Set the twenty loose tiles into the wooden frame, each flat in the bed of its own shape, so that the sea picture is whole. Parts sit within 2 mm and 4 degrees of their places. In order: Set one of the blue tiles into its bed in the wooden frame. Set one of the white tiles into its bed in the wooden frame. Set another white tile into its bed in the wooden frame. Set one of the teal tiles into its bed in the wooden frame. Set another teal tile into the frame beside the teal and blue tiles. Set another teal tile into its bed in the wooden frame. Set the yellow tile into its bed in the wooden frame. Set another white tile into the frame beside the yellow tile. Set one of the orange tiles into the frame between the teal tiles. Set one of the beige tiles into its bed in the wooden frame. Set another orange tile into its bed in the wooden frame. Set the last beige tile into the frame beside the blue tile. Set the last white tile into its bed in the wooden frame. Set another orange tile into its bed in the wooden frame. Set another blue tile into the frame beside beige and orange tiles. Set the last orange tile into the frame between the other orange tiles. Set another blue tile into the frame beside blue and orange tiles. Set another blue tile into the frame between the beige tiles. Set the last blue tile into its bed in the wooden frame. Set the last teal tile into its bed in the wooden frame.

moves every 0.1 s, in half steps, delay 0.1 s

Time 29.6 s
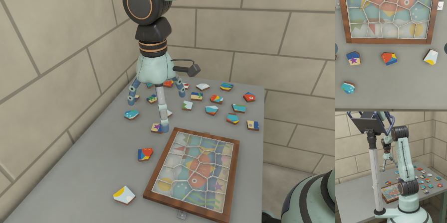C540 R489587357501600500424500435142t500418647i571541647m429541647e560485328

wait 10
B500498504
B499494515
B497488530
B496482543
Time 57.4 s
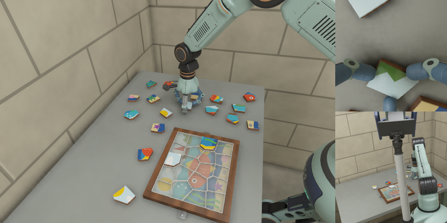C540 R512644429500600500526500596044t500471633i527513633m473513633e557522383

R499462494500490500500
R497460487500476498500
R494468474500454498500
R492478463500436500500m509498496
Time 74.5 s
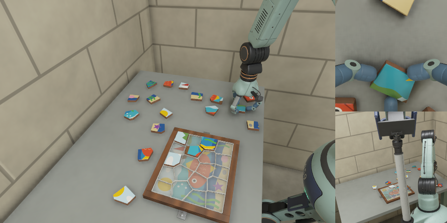C540 R567645420498600500404498528043t500472633i526515633m473515633e580504385

Rt500497500
Rt500497501i496498498m504498498
Rt500500499i493497497m507496497
Rt500503499i491496496m509496496
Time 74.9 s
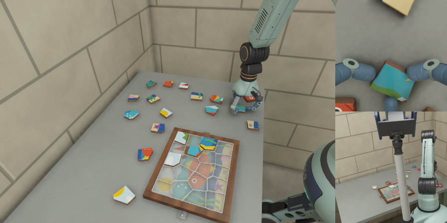C540 R567645420498600500404498528044t500470633i526514633m473514633e580504385

Rt500503499
hold
hold
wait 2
R500486500
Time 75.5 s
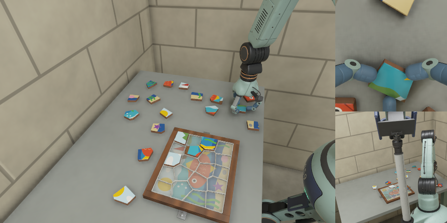C540 R567645420498600500404498528042t500472632i526513633m474513633e580504385

R496472499500498500500
R488464489500490500500
R473462477500478500500
R449468457500456500500
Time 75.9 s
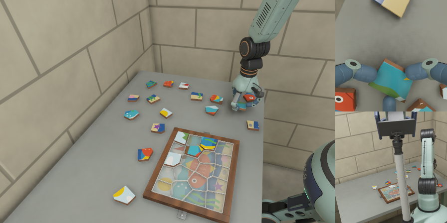C540 R564638418498600500402498520042t500472632i526512633m474513633e581499379

R426478437500436500500
R416488429498428500500
R414496428499428498500
R414500430500428500500
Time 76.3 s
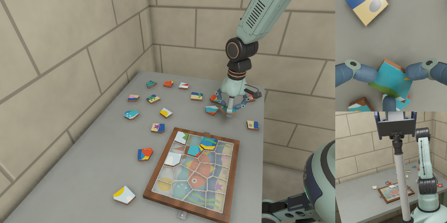C540 R547635403500600499405499469042t500472632i526512633m474513633e574497369

R416502431500428500500
R414504428500428500500
R416504429500428500500
R416506429500428500500
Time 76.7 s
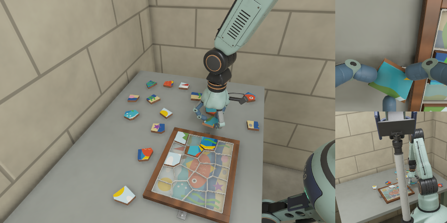C540 R528635388500600500435500424042t500472632i526512633m474513633e566499361

R422506432498432500500
R440504449498448500500
R462504470500470502500
R483502486500486502500
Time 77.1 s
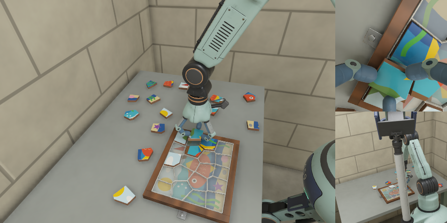C540 R515636377501600500469500405042t500472632i526512633m474513633e559502356

hold
hold
hold
R501504502
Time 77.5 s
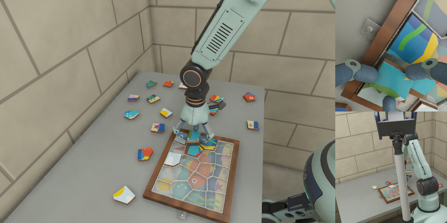C540 R515636376501600500471500404042t500472632i526512633m474513633e559502356

R501510502500498500500
R501514502
R500514502
R500512500
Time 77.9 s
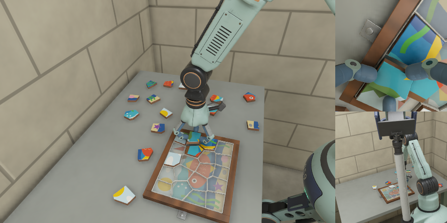C540 R515639377501600500472500404042t500472632i526512633m474513633e557504357

R500510500
R500506500
R500504500i493498497m507498497
Ri498499499m502499499
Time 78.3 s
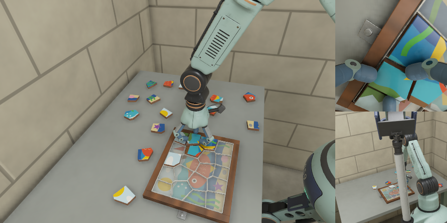C540 R515641377501600500472500404042t500472632i526512633m474513633e556505357

Rt500499500i501501500m499501500
Rt500497500i503502500m497502500
hold
Ri502501500m498501500
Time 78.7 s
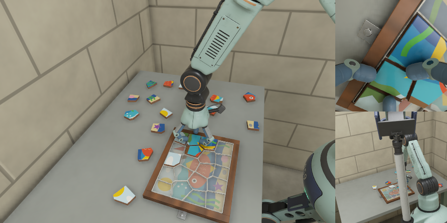C540 R515641377501600500472500404045t500471632i527513633m472513633e556505357

Rt500499500
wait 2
R500494500
R501486502t500498503i503502504m497502504
R506480510500510500500t500497503i502503504m498503504
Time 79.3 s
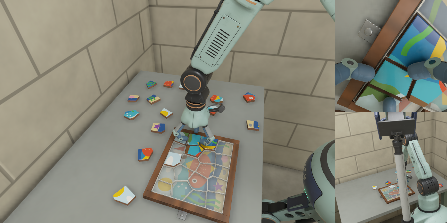C540 R515639377501600500472500404048t500469633i529514633m471514633e557504357

R511478521500522500500
R521484542500542500500i500502501
R530488563500560500500
R535494570500566500500
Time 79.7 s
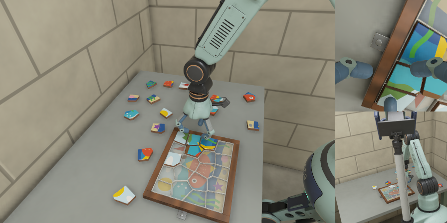C540 R519636385500600500445500417054t500466635i531517636m469517636e561501360

R535498570502568499500
R535502570502570499500t500499501
R535502570500568498500
R536506572500568498500
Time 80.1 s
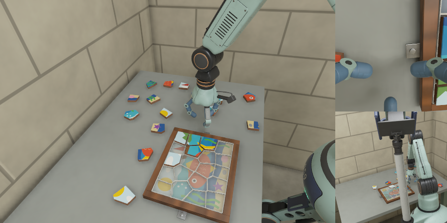C540 R527635401501600500410501456054t500466636i531517636m469517636e565502368

R535510570500568498500
R534514572502568499500
R533514568502564499500
R525512551500550500500
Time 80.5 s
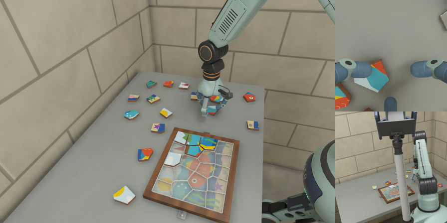C540 R535638416502600499400502505054t500465636i531517636m469517636e567506376

R515508530500530500500
R507504512500514498500
R501500502
hold
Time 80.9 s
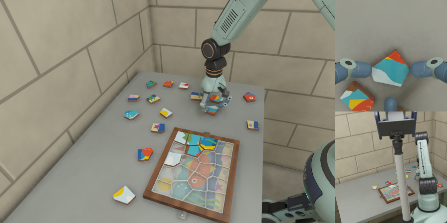C540 R537639420503600499402503520054t500465636i531517636m469517636e567508379

hold
R498508500500502500500
R499518498500504500500
R499522498500504500500
R500520498
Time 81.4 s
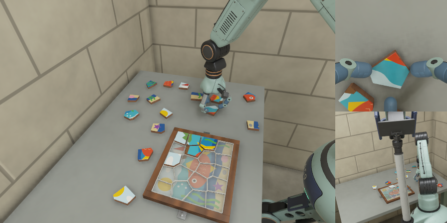C540 R536642420503600499402503521054t500465636i531517636m469517636e566510380

R500516500501502502500
R500510500
R500504500500500500500
R500502500
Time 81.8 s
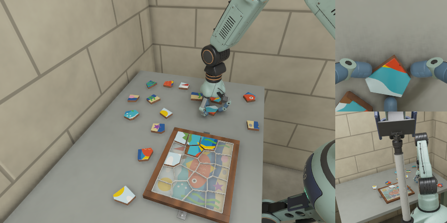C540 R536645420502600499403502523054t500465636i531517636m469517636e565511381

hold
Rt500503498i496498496m505498496
Rt500505496
Ri496498497
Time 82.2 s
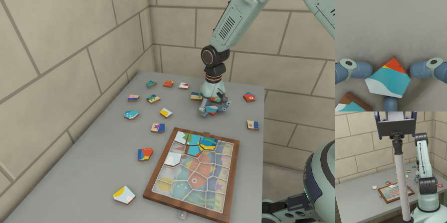C540 R536645420502600499403502522048t500468634i528516634m472516634e565511381

Ri496498499m503498499
Ri495498500m505498500
Rt500501500i495498500m504498500
Rt500497502i499500500m501500500
